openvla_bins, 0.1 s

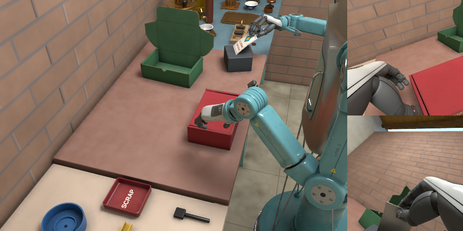R 351 -356 1498, -75 66 4, -57 -62 -53, 0, tips 15 39 124, 21 50 125, 4 52 125. L 133 28 1091, 16 43 89, 97 9 -22, 50, tips 15 -15 125, 21 -79 126, 4 -79 125. Base. Camera 849, -5 -77 -64

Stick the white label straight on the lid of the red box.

127 122 122 128 128 128 0 128 128 128 128 128 128 128 128 128 128 128 128 128 128 128 132 128 128 128 128 128 128 128 128 128 128 128 128
